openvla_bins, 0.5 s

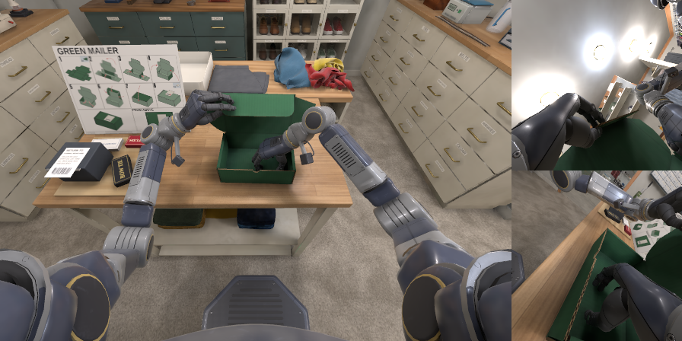R 46 -6 654, 0 58 81, -100 -8 6, 45, tips 15 16 124, 23 78 125, 6 74 125, -10 42 58, -22 41 53. L -75 -178 544, 89 -26 37, -26 37 89, 0, tips 11 -42 123, 25 -54 126, 6 -57 127, -10 -43 56, -22 -42 51. Base. Head 0 54. Camera 542, 0 -59 -81

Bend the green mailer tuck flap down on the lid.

128 128 128 128 128 128 82 129 130 128 128 128 128 128 128 128 128 128 129 129 127 129 128 128 130 131 127 127 1 129 135 133 129 124 131 128 125 130 128 128 128 128 128 128 128 128 128 128 128
